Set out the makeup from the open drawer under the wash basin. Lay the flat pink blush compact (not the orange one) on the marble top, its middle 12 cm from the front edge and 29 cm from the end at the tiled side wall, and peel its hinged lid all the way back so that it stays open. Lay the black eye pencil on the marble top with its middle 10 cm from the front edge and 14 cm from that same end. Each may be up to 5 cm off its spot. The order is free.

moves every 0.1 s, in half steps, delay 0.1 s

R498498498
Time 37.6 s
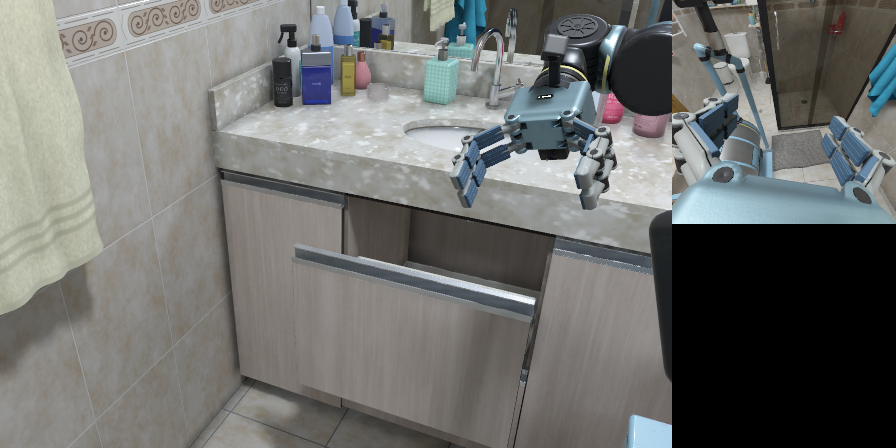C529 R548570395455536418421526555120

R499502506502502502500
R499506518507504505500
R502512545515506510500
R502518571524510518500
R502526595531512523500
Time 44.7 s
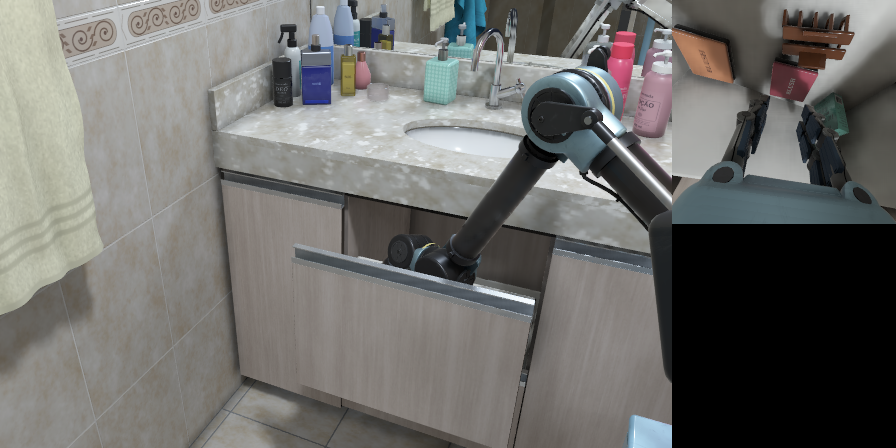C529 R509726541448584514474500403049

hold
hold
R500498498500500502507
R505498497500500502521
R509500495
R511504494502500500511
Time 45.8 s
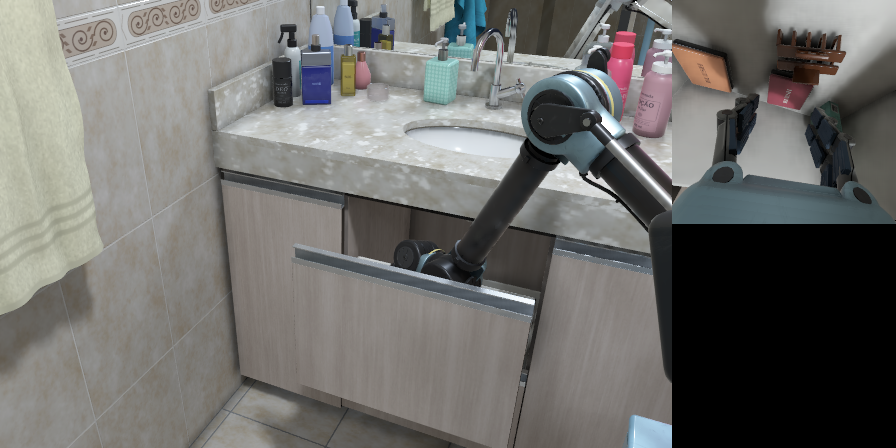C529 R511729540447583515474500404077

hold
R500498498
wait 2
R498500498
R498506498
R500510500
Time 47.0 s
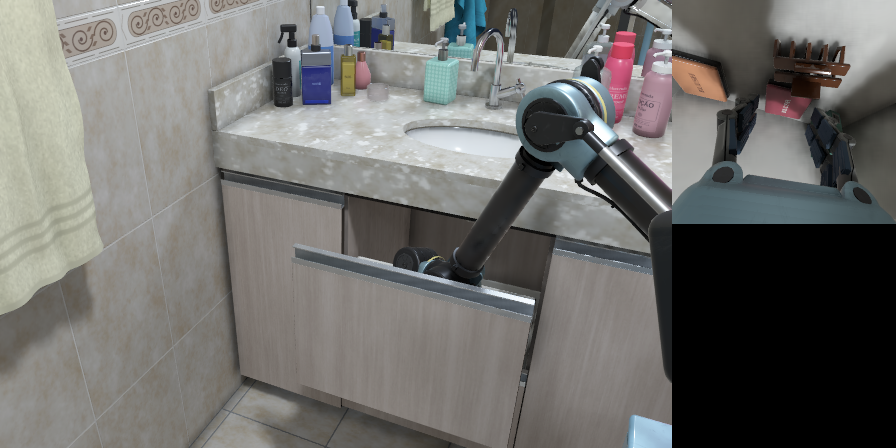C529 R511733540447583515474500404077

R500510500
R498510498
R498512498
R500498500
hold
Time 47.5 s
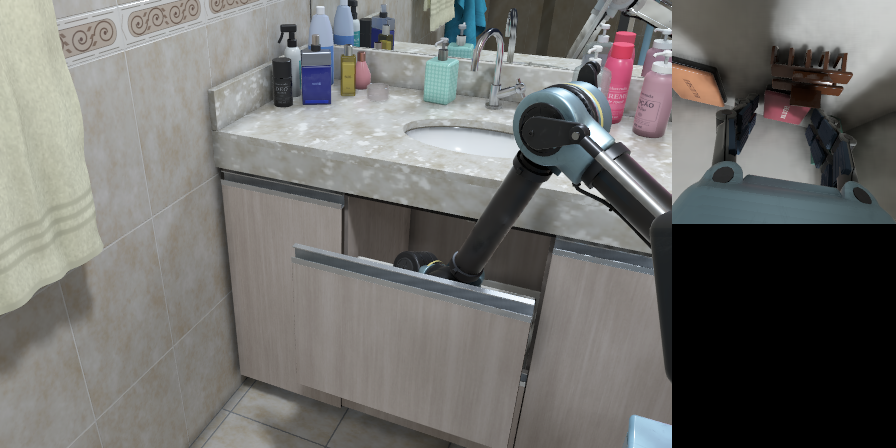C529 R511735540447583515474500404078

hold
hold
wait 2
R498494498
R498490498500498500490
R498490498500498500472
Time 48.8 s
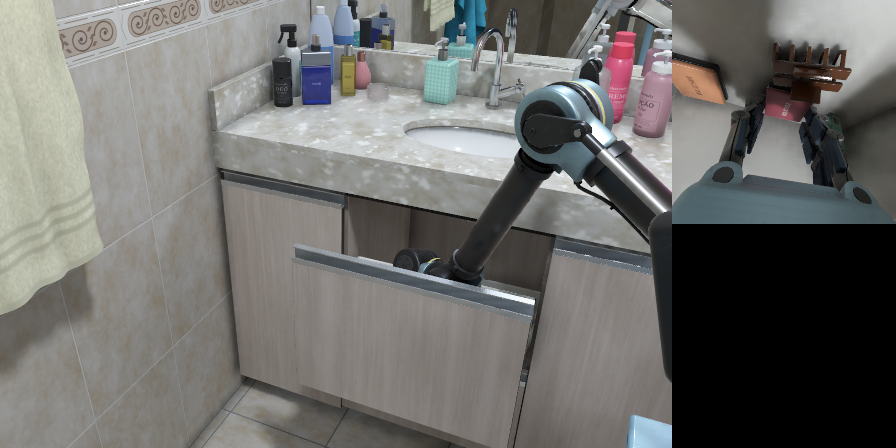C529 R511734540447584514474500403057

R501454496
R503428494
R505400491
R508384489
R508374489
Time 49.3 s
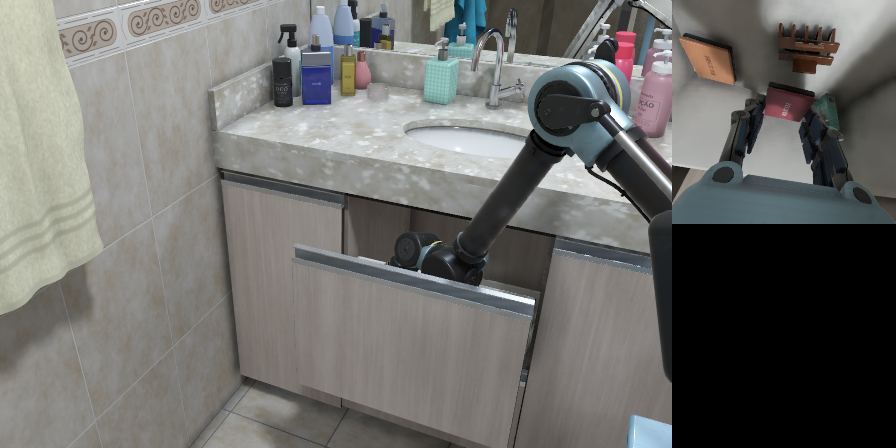C529 R512718539447584514474500403057

R505374491
R503374492
R499374494500502500500
R496374497498508498500
R496374501495516495500
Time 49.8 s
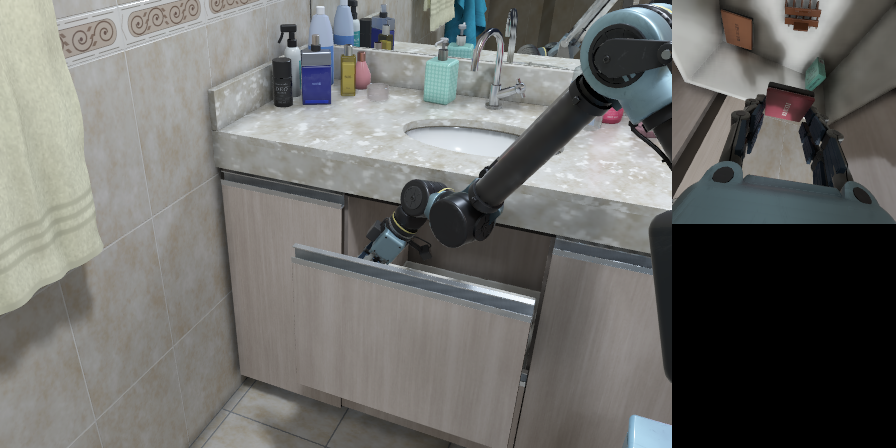C529 R513686538448584514473500404057

R495376503489528490500
R495376505488538488500
R493374505488546486500
R493374505490550486500
R493374505494552485500
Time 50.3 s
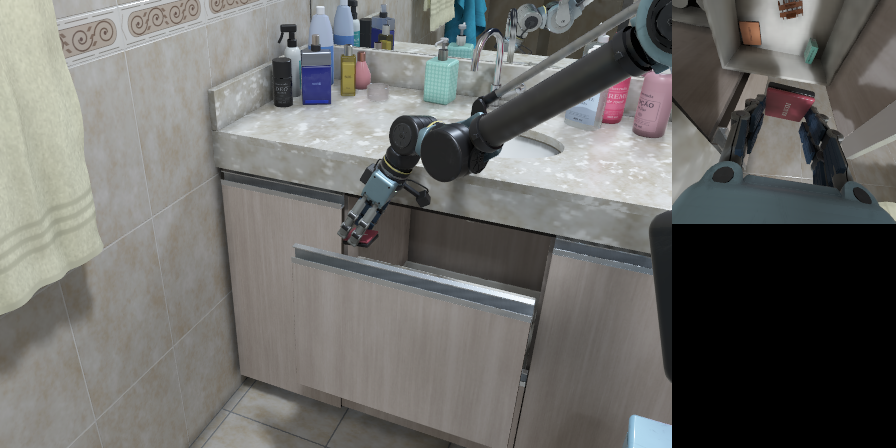C529 R512655539462591519446495416057

R493374505496552487500
R493374505499554490500
R493376507503556490500
R495378518507556493500
R498384530509558493500
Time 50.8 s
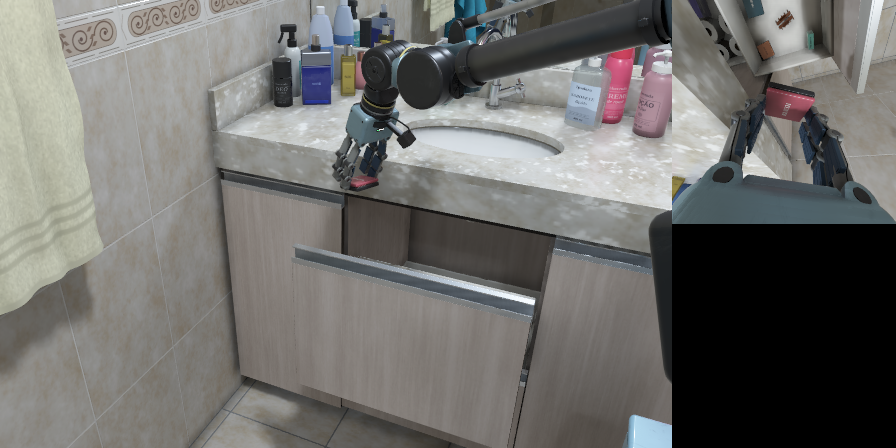C529 R511624541483594530414501449057

R504400555511560496500
R509420578514564498500
R515448601518566501500
R520474614522568501500
R522496623524564502500
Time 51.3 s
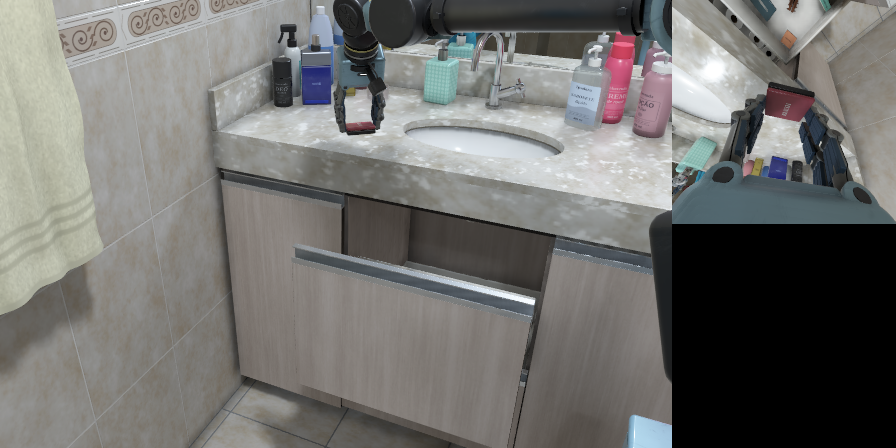C529 R513603559505590542400505501057

R523512619524558502500
R519534606518544503500
R515556589512530502500
R509570562508516501500
R501570533
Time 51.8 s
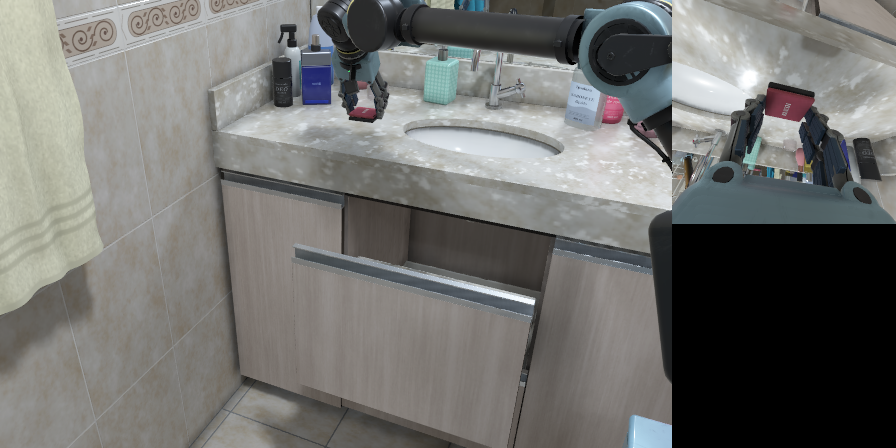C529 R518611585522584549408500540057

R500552512
R499532504
hold
hold
R500498498
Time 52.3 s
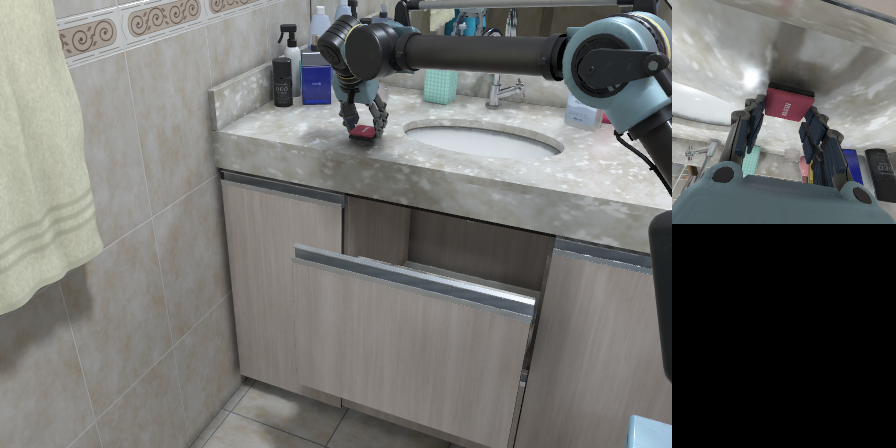C529 R518621588522583550409499541057

hold
hold
hold
R498502498
R498506498
R498508498
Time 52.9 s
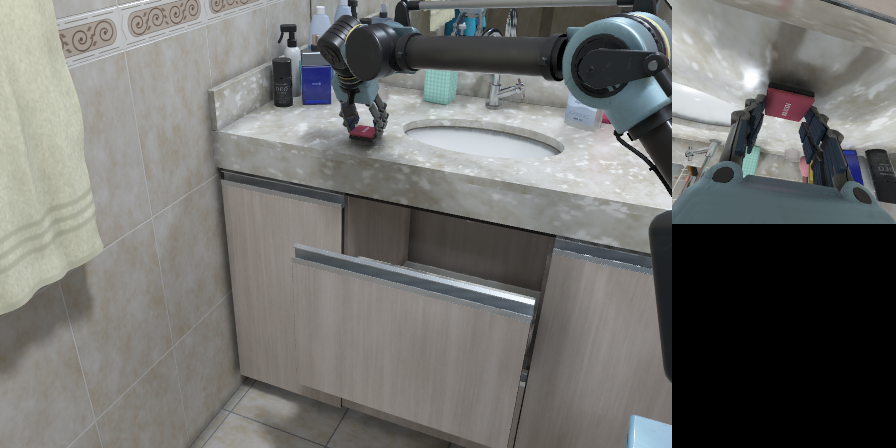C529 R518621588522584550409499541057

R500508498
R500508498
R500508498
R498508498
R498508498
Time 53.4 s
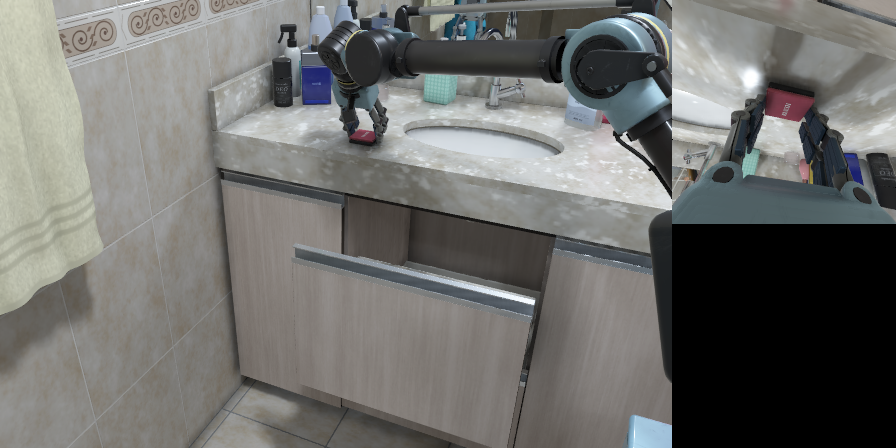C529 R519624588522583550409499541057

R500498498
hold
hold
R498498500
hold
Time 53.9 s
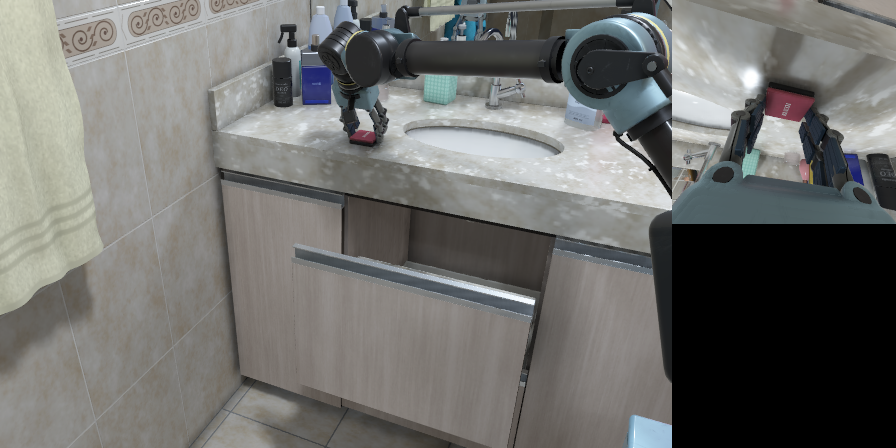C529 R519624588522583550409499541057

hold
R498498498500500500519
hold
hold
hold
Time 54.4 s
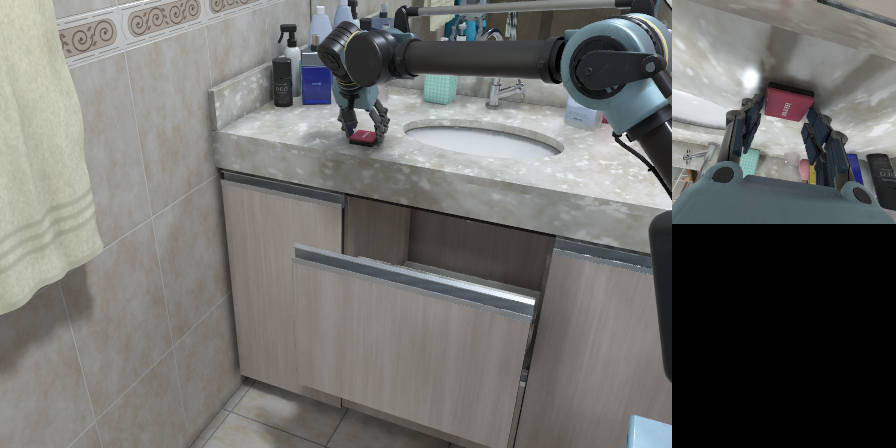C529 R518624588522584550409499541076

hold
hold
R500490498
R500480498500506500500
R501476496497522508500
R499480496493542517500
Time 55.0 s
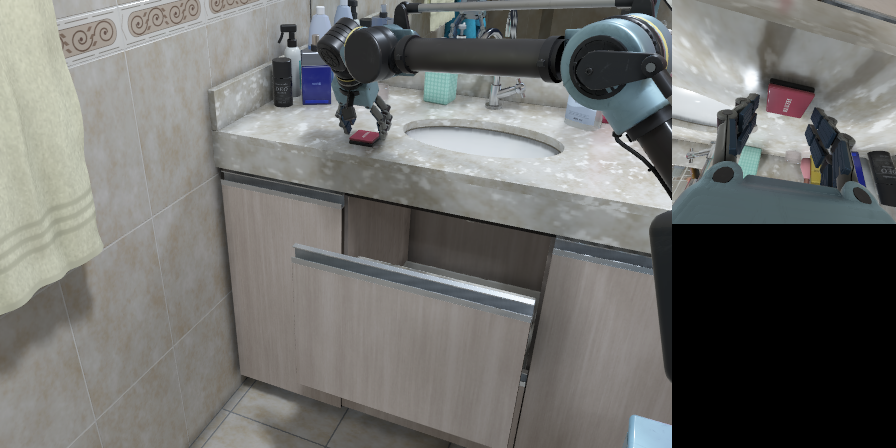C529 R518621588524584548412498547076

R500488498490564525500
R500496498489578531500
R501500496489584533500
R501500494487586534497
R501500494487586534500
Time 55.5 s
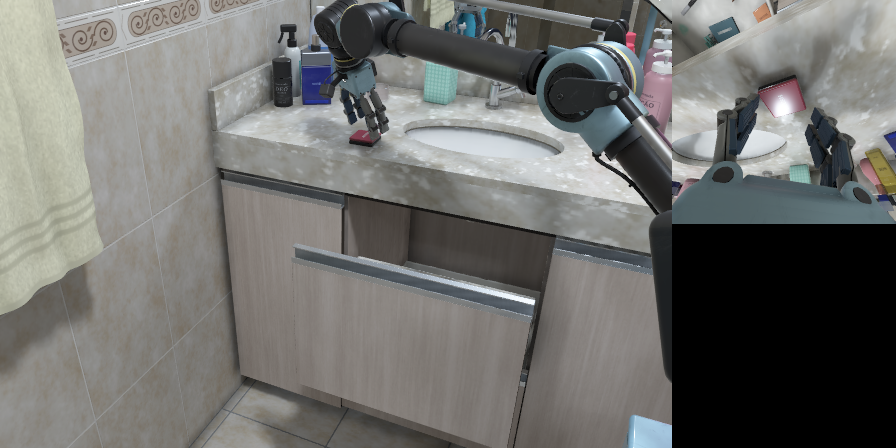C529 R519620587524594523461488591076

R501500496487586534500
R499500494487584532500
R498500498487580532500
R499498496490566527500
R500500498493546519500
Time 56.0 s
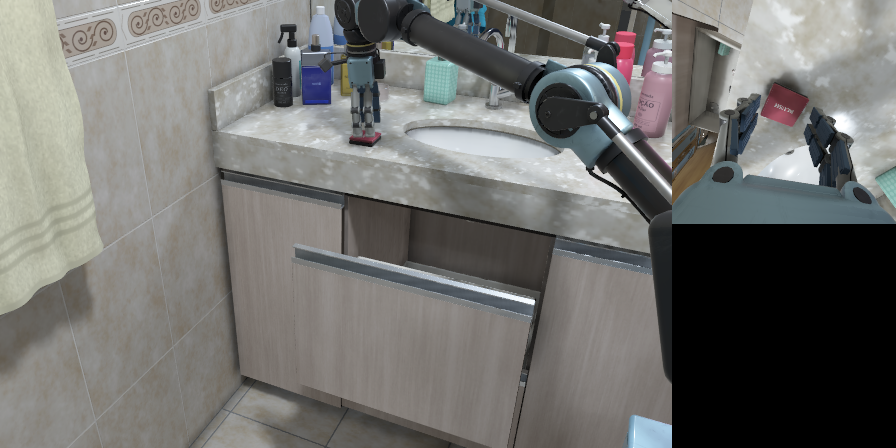C529 R519620587505600501532497595073

R499500496497524510500
R498498498499508504500
hold
R500498498
hold
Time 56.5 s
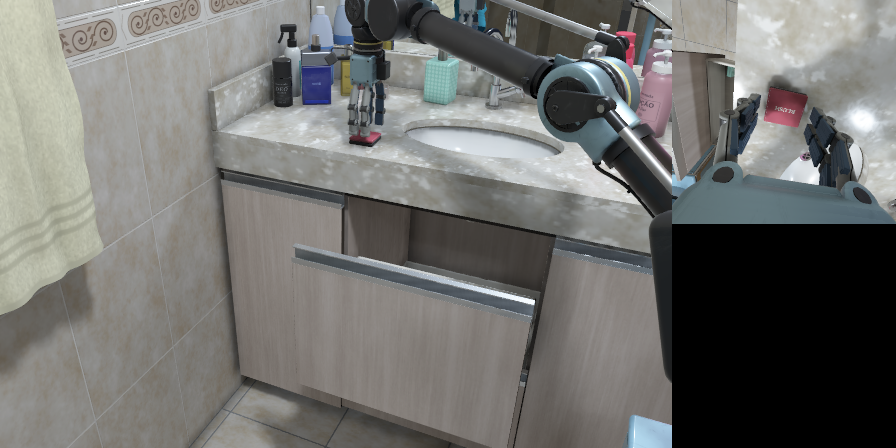C529 R518620587501600500542500591073

R500502498
R498508498
R498514498
R498516498
R500514498
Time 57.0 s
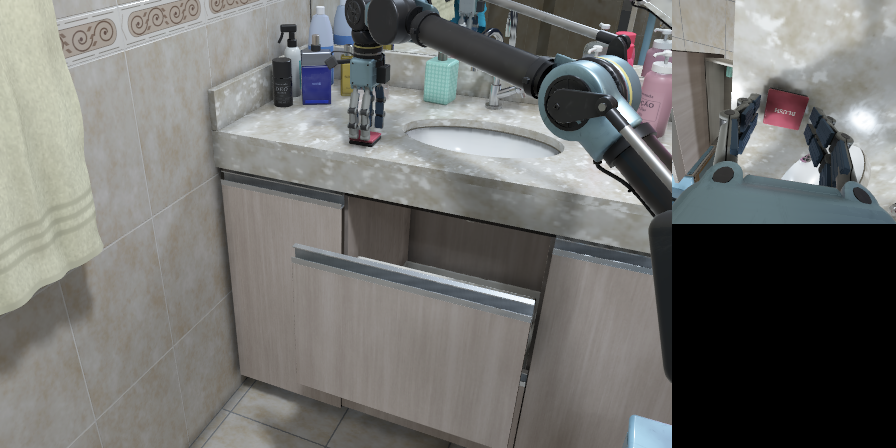C529 R518623587501600500541500591073

hold
R500500498500500500476
hold
R498498498
hold
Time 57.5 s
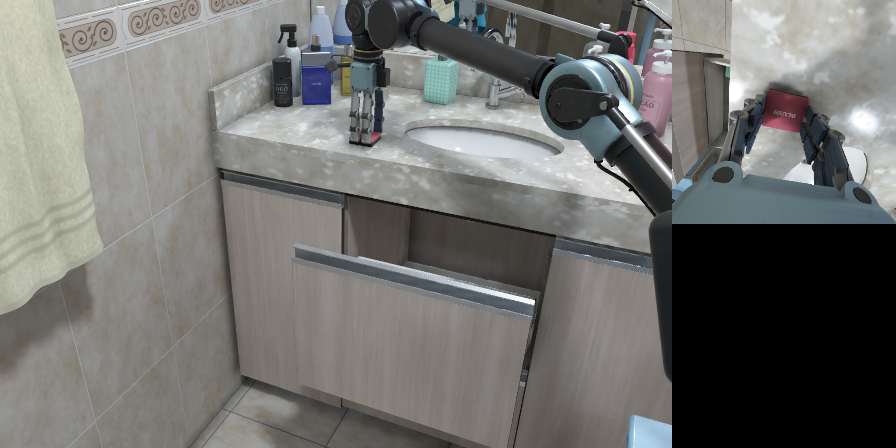C529 R518624587501600500541500591059

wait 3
R498500498
R496502499
R496504499501500504500
R494504499505500509500
R494502501506500515500
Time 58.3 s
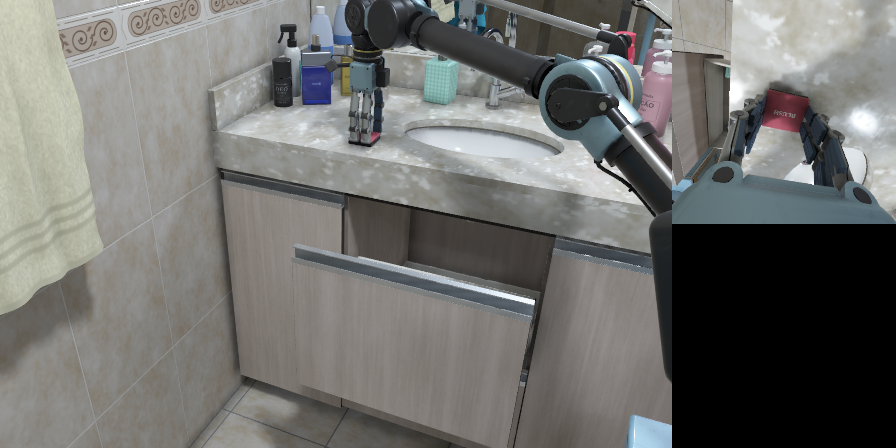C529 R518624587499600501541500591059

R494502501508500517500
R498500500511500522500
R498498498512500526500
R498494498514500530500
R501488496517500537500
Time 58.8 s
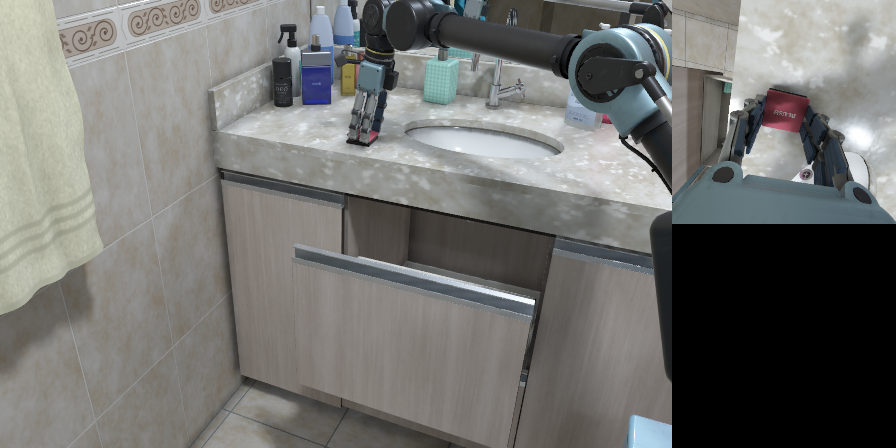C529 R518623587480598509541500591059

R507484495520500545500
R513482492524500554500
R516486490528500559500
R518490490527500561500
R518494490527500561500
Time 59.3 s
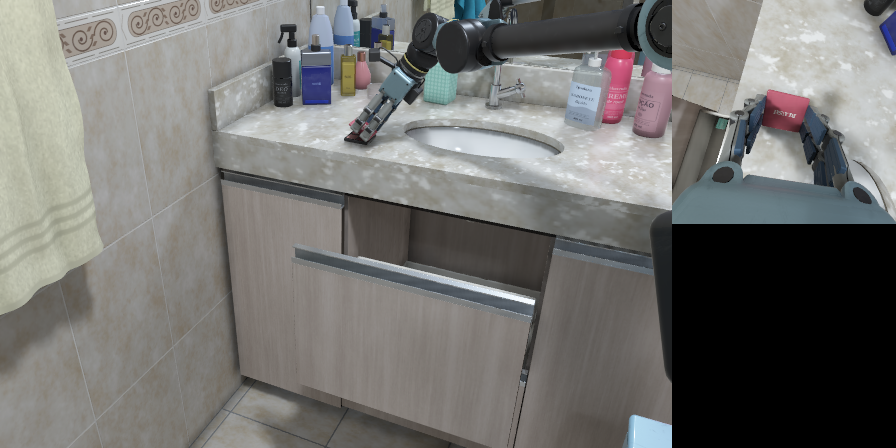C529 R521620585440575527541500591059

R515496492524500554500
R513498492520500543500
R509498495512500528500
R505498497506500513500
R500498498502500502517
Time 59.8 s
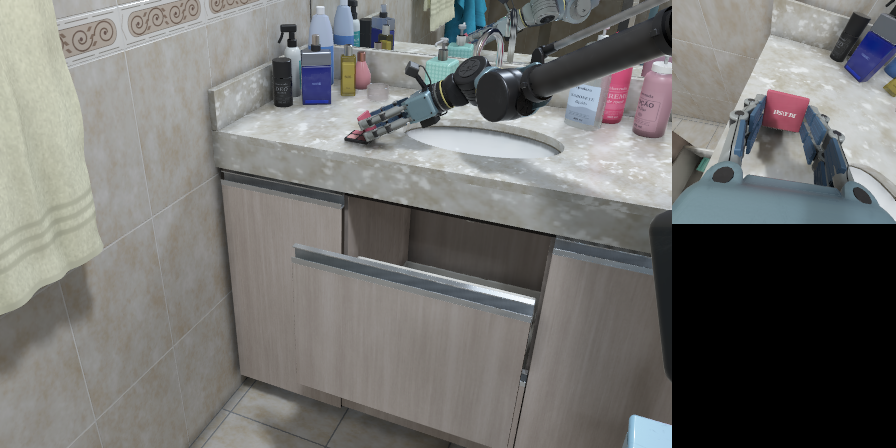C529 R524620584420548536541500591059

hold
hold
hold
R496498499497500493500
R492496501493500481500
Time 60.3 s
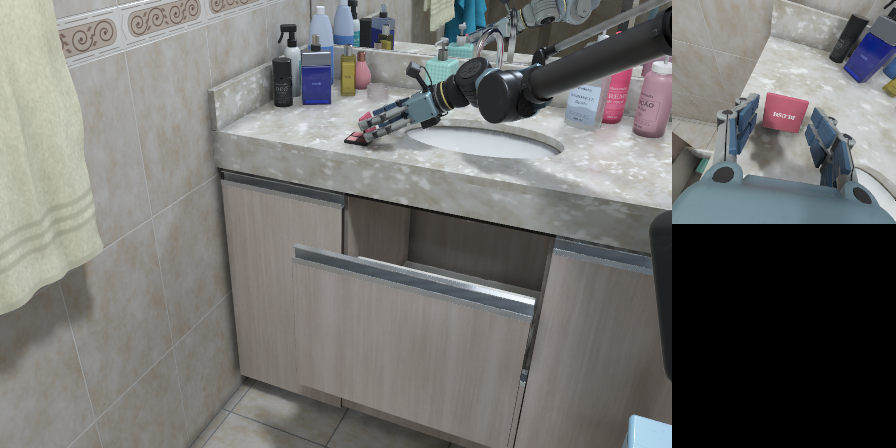C529 R524620584421549536541500591076

R485492504485500467500
R481488505478500454500
R479488507476500446500
R479486505476500442500
R481490507474500442500
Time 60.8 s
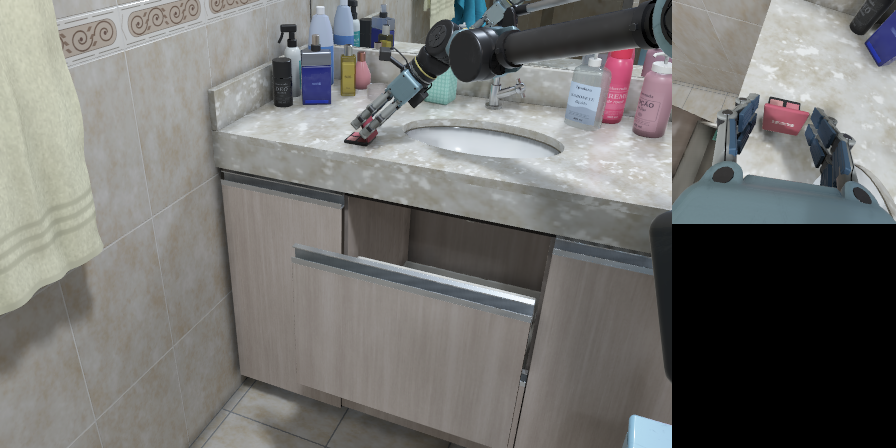C529 R519618586446581524541500591076

R479490507474500444500
R481494507477500448500
R485494504482502457500
R490496501488502472500
R494498499494500487500
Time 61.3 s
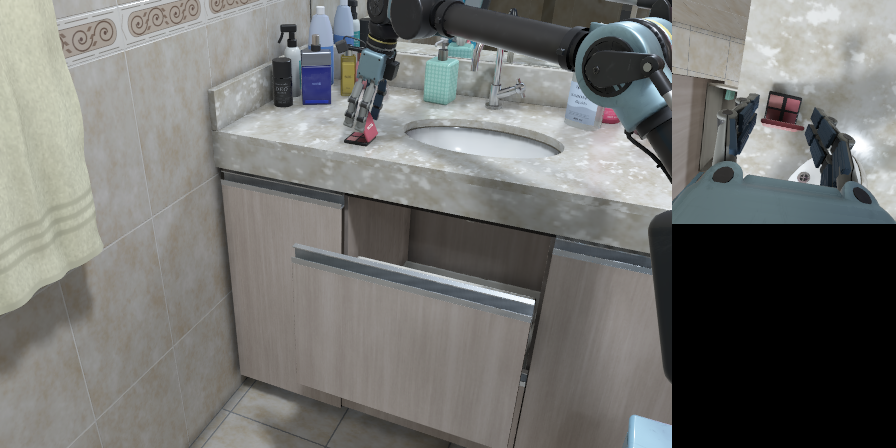C529 R516616588483598508542500591076

R496500497499500496474
R498500498
R498498498500500500500
hold
hold
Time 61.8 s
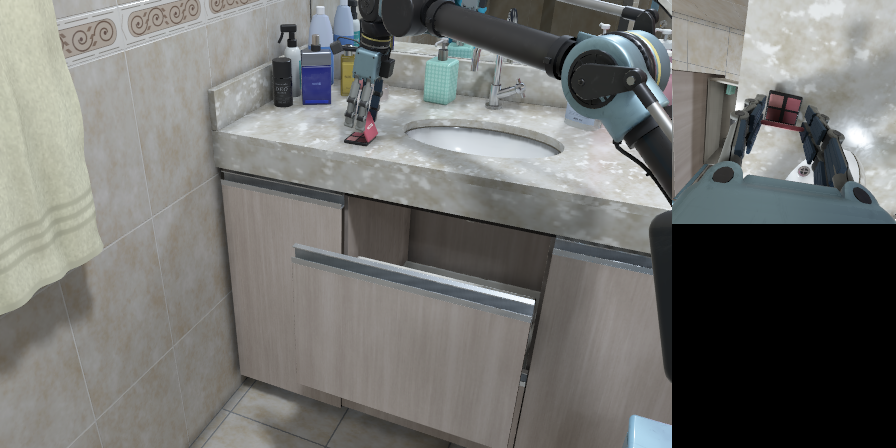C529 R515616588485599507542500591059

hold
R500494500505500509500
R501490504510500518500
R503486508515500533500
R504484511520498543500
R508484511523500550500
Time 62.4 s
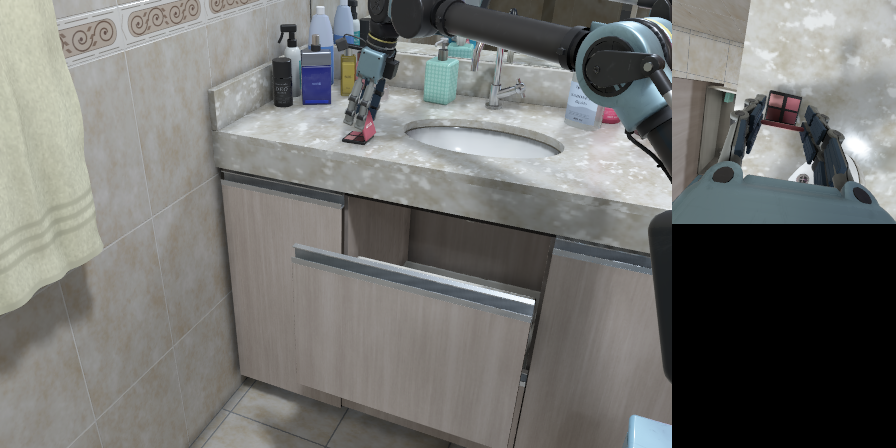C529 R516615589470594514541500591059

R508488511523500552500
R508494511523500552500
R508496511525500552500
R508500513525500552500
R508502513523500550500
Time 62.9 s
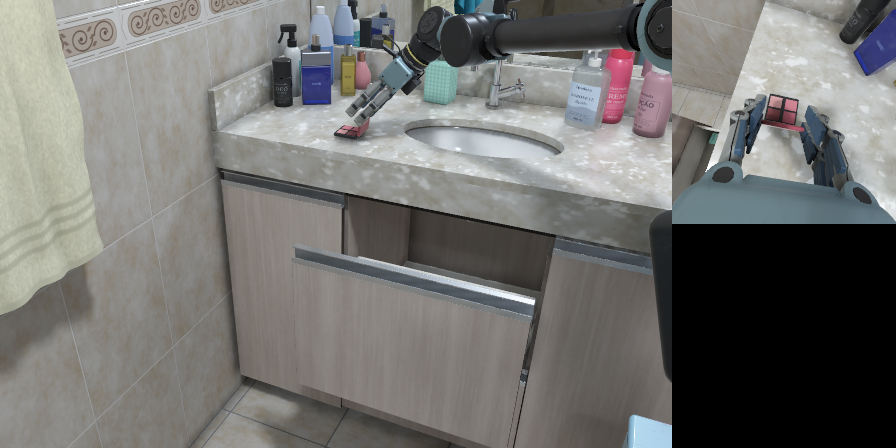C529 R517613593433568531541500591059

R509506509517500539500
R505506505512500526500
R502504502
R498502500
R498500498500500500500
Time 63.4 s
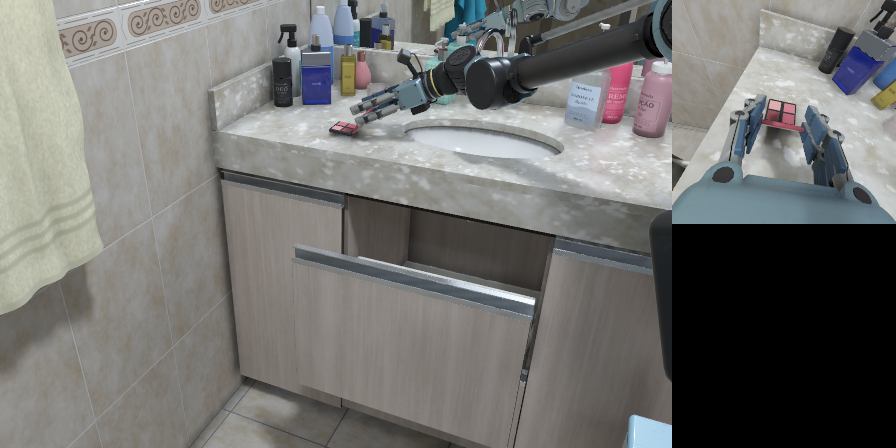C529 R519615595419545537541500591059

R498500498500500500519
hold
hold
hold
R498496498
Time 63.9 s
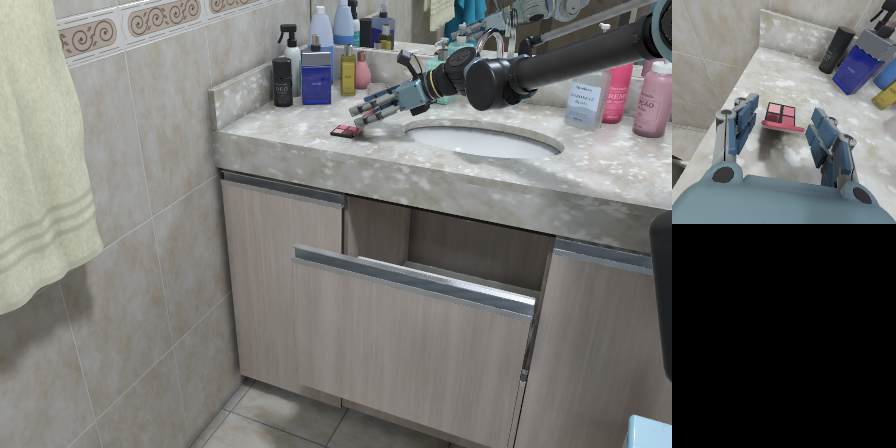C529 R519615595419545537541500591078

R500488498
R503476496
R507458495
R509444493
R509436493
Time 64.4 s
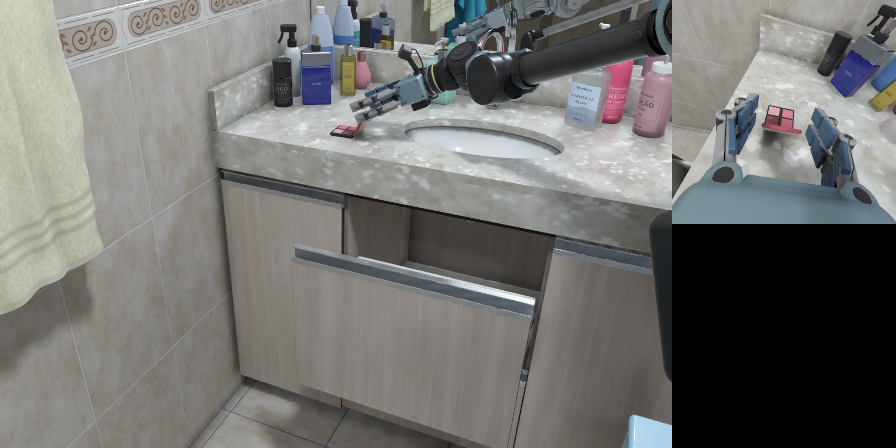C529 R520610594419545537541500591078

R509438493
R507450495
R505466495
R500482498
hold
